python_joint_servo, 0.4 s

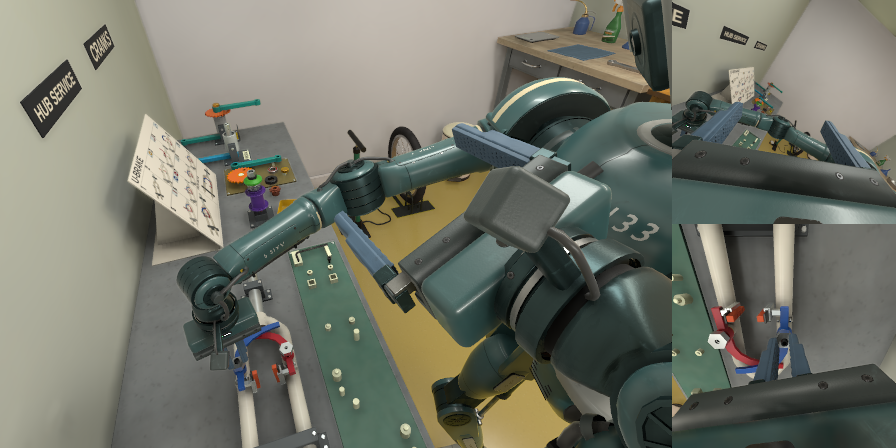R joints 74 3 -78 43 -109 86 -77, 596 -57 921, 1 -1 -100, 90 44 0, 15. L joints 54 14 2 139 -100 90 37, 338 70 1357, 38 -92 -7, -85 -37 38, 110. Torso joints 463. Base. Camera 404 309 1518, -1 -77 -63, -100 6 -5
right.servo_j([1.294, 0.061, -1.362, 0.757, -1.910, 1.496, -1.346])
right.gripper.move(0.015)
left.servo_j([0.944, 0.239, 0.042, 2.426, -1.740, 1.579, 0.653])
left.gripper.move(0.110)
torso.move(0.463)
base.move(0.000, 0.000, 0.000)

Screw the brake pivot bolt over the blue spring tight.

right.servo_j([1.311, 0.062, -1.405, 0.749, -1.862, 1.480, -1.978])
right.gripper.move(0.000)
left.servo_j([0.945, 0.239, 0.041, 2.427, -1.742, 1.579, 0.655])
